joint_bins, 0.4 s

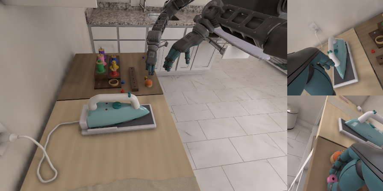R joints 3 59 -42 118 52 -40 -12, 368 -194 44, 0 0 -100, 58 82 0, 13, tips 15 32 124, 24 61 125, 7 60 125, -10 41 59. L joints 78 39 -94 136 38 -93 97, 395 60 254, 0 0 -100, -100 0 0, 96, tips 15 12 123, 21 -106 124, 4 -106 125, -13 -107 122. Torso joints 550. Base. Camera 778 494 567, -34 -65 -68, -91 42 6

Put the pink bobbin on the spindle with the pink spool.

148 137 140 120 159 116 123 0 127 124 129 129 130 128 128 130 129 128 128 129 128 128 128 128 128 128 128 255 128 128 128 128 128 128 128 128 128 128 128 128 128 128 128 128
